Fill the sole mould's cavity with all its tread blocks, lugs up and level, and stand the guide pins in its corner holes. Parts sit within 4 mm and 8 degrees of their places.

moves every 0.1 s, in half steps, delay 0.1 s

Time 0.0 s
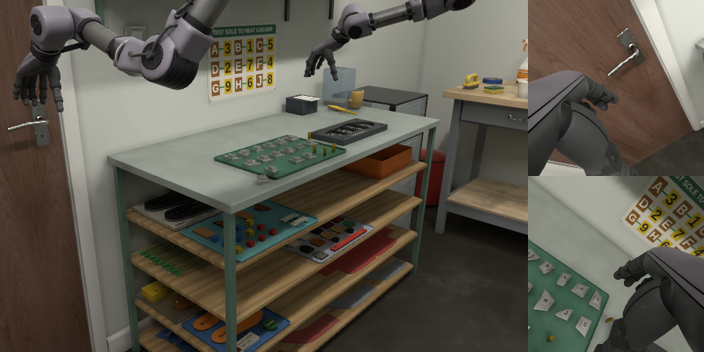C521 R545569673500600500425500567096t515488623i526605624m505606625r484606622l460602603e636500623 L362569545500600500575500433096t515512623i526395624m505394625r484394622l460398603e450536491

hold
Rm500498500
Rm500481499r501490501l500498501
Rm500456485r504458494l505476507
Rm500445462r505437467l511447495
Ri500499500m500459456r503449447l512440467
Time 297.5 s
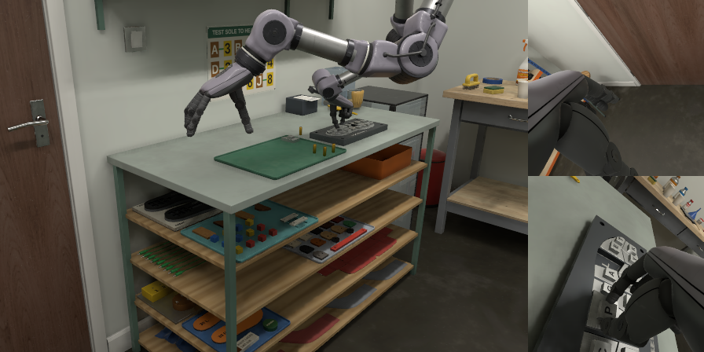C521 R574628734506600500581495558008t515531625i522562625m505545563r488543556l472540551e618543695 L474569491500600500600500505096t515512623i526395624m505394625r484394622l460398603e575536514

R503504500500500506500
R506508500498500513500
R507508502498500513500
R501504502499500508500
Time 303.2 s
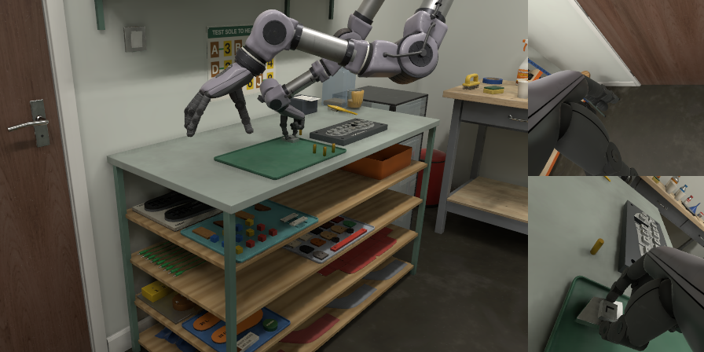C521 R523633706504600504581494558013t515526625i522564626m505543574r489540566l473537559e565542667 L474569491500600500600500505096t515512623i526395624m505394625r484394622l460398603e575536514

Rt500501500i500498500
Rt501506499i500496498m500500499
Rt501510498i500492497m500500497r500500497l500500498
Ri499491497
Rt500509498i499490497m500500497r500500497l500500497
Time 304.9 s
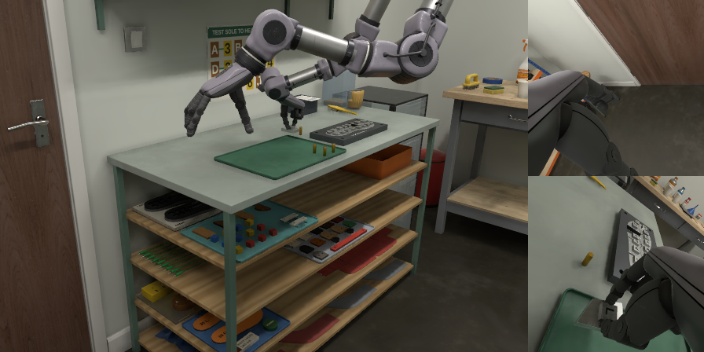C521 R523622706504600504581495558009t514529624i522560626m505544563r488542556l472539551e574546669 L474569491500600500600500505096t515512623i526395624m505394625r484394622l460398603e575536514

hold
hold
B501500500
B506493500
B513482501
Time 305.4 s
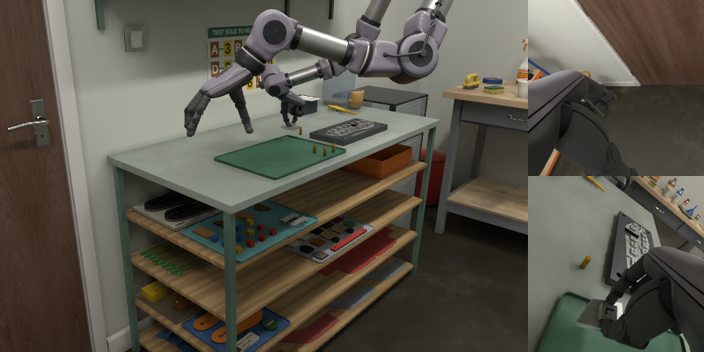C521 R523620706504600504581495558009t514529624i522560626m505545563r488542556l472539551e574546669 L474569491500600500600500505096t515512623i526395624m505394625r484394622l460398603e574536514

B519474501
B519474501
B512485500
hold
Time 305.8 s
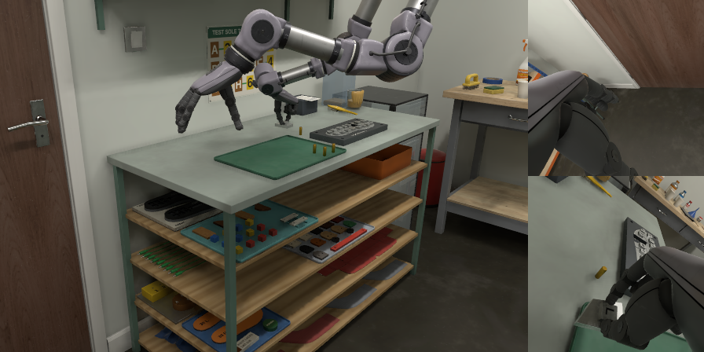C521 R515620715504600504581495558009t514529624i522560626m505545563r488542556l472539551e567546677 L467569499500600500600500506096t515512623i526395624m505394625r484394622l460398603e568536522

hold
hold
Rt503509498r500501499l500501500
hold
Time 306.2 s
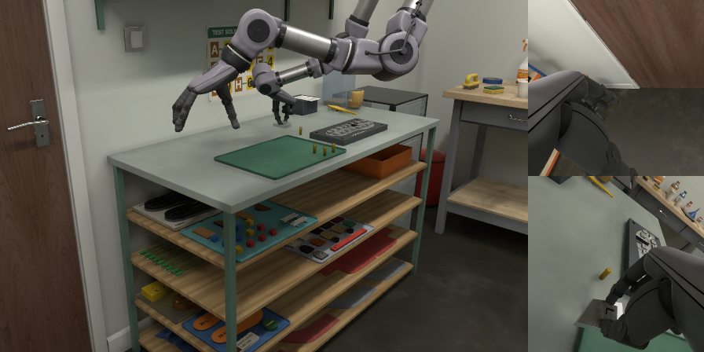C521 R515620715504600504581495558009t514529624i522560626m505545563r488542556l472539551e566546678 L467569500500600500600500506096t515512623i526395624m505394625r484394622l460398603e567536523

hold
R500494500
R503490500499498498500
R516490500488492495500
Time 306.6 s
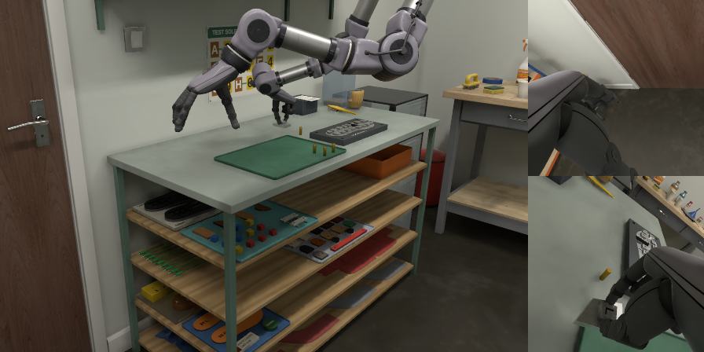C521 R515620715504600504581495558009t515529624i522561626m505545563r488543555l472540551e566546678 L467569500500600500600500506096t515512623i526395624m505394625r484394622l460398603e567536523

R528494500477486491500
R534498500473484489500
R531502500475486489500
R531506497474484491500
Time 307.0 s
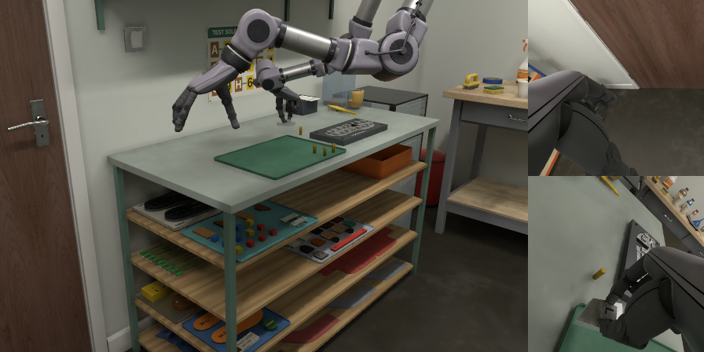C521 R520618714509599492576498565009t515529624i522561626m505545563r488543555l472540551e571548682 L467569500500600500600500506096t515512623i526395624m505394625r484394622l460398603e567536523

R534508497471482491500
R540508498468482490500
R539506496469482492500
R539506496468482493500
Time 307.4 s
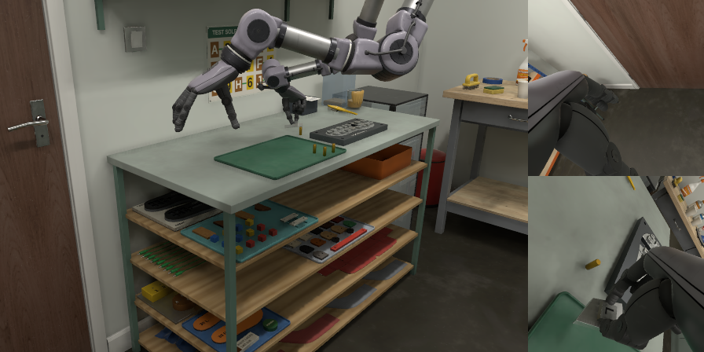C521 R527620713518595474568508573009t515529624i522561626m505545563r488543555l472540551e577548686 L467569500500600500600500506096t515512623i526395624m505394625r484394622l460398603e567536523

R540506495468482493500
R541504496468482496500
R541504496468482496500
R544502497465480496500
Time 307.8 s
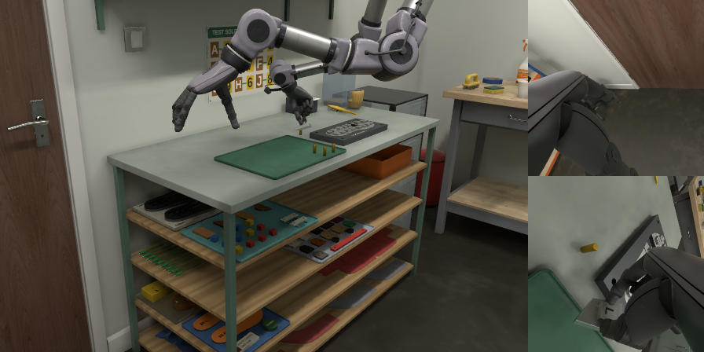C521 R536621711526586456558522578009t516529624i522561626m505545563r488543555l472540551e584548692 L466569500500600500600500506096t515512623i526395624m505394625r484394622l460398603e567536523

R546500495462478498500
R550500494460478500500
R551498496460478502500
R549496495460478505500
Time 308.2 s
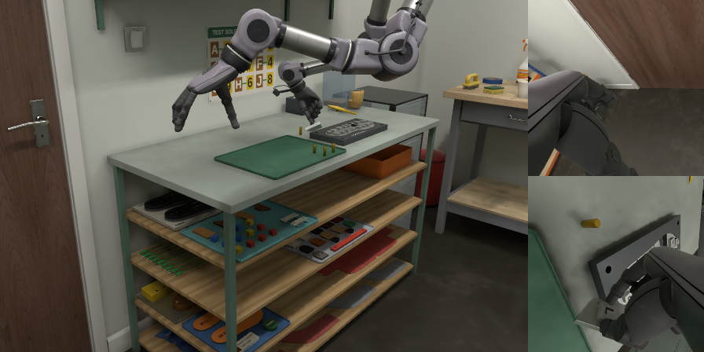C521 R546620709536572440547542578009t516529624i522561626m505545563r488543555l472540551e592547699 L467569500500600500600500506096t515512623i526395624m505394625r484394622l460398603e567536523

R550494497460478505500
R548494498463480505500t500510498
R546492498462480508500
R550488500458480512500
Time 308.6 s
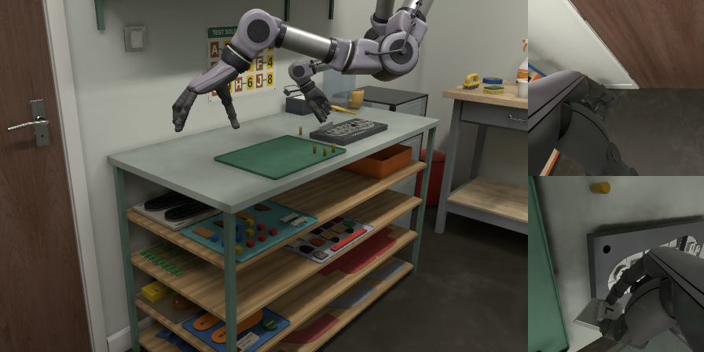C521 R556619708543555429533564570009t515529624i522561626m505545563r488543555l472540551e601543707 L467569500500600500600500506096t515512623i526395624m505394625r484394622l460398603e567536523

R552486500456478516500
R552486503457478518500
R552486503459478519500
R549484505461478522500t503509498
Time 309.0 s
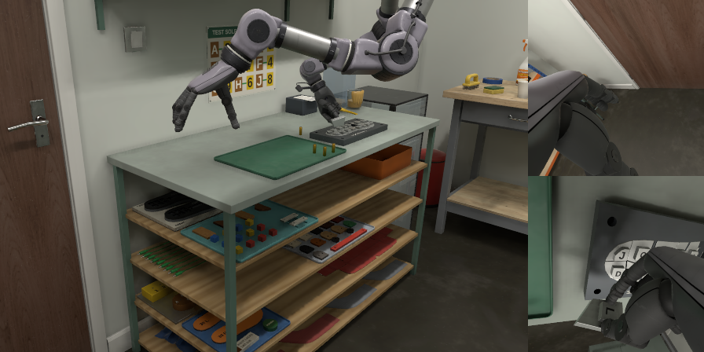C521 R567616708551538423516584551008t514529624i522561626m505545563r488543555l472540551e610536717 L467569500500600500600500506096t515512623i526395624m505394625r484394622l460398603e567536523

R548484507461480525500
R546482508462480530500
R546482511460480534500
R546482514464480535500
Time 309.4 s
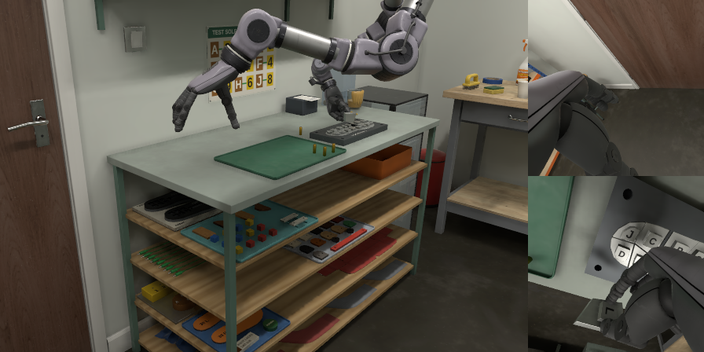C521 R577612708557526422494596527008t515529625i522561626m505545563r488543555l472540551e617526727 L466569500500600500600500506096t515512623i526395624m505394625r484394622l460398603e567536523

R541484515470482536500
R537486516473482539500
R537486519472482542500
R535488523475482545500
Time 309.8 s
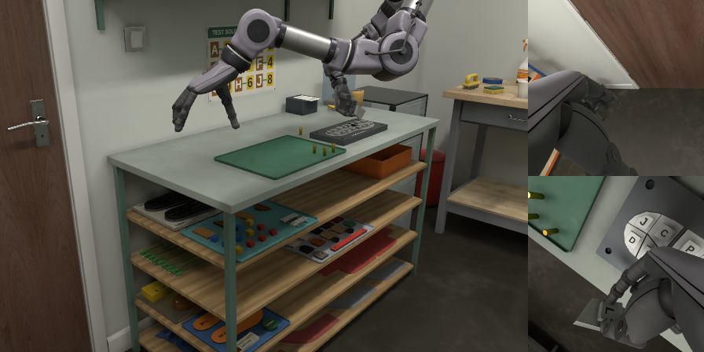C521 R586609711562524425467594502008t515529625i522561626m505545563r488543555l472540551e621515736 L467569500500600500600500506096t515512623i526395624m505394625r484394622l460398603e567536523

R533488524479484547500
R528490524483484548500
R525492526486484549500
R518496527492486546500
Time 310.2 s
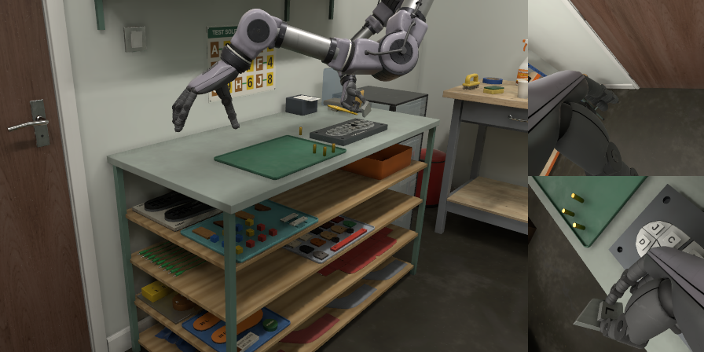C521 R593606716562533429439577483009t515529625i522561626m505545563r488543555l472540551e621505742 L467569500500600500600500506096t515512623i526395624m505394625r484394622l460398603e567536523

R515498527495488544500
R513498528498488544500
R510500528501488541500
R507502530504486541500
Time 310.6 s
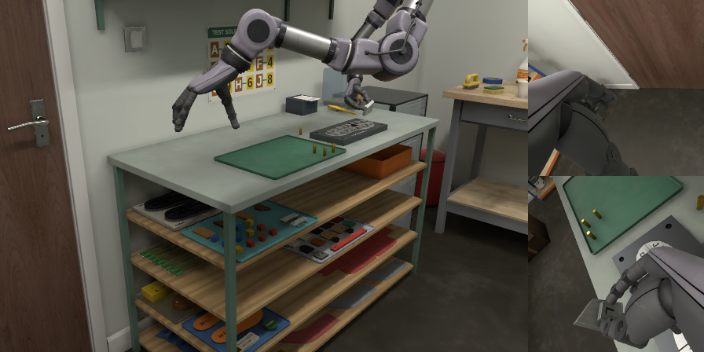C521 R596606721555549433420553473009t515529625i522561626m505545563r488543555l472540551e621499745 L467569500500600500600500506096t515512623i526395624m505394625r484394622l460398603e567536523

R504504533504486541500
R501504536508488540500
R499504535511488541500
R499506535513490537500
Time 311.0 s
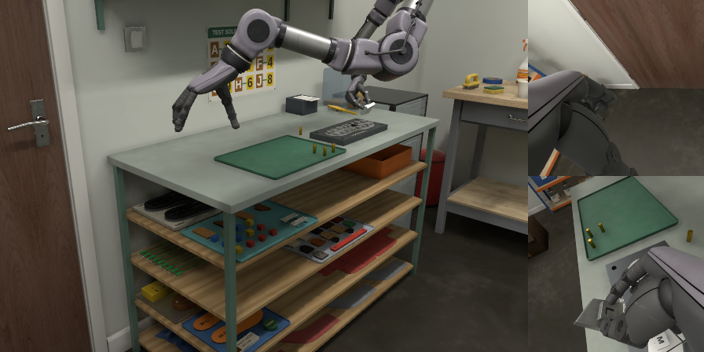C521 R596608728544566439410530467009t515529625i522561626m505545563r488543555l472540551e620497746 L467569500500600500600500506096t515512623i526395624m505394625r484394622l460398603e567536523

R497508534513490534500
R496510535514490535500
R493510538518488537500
R491510539520490533500
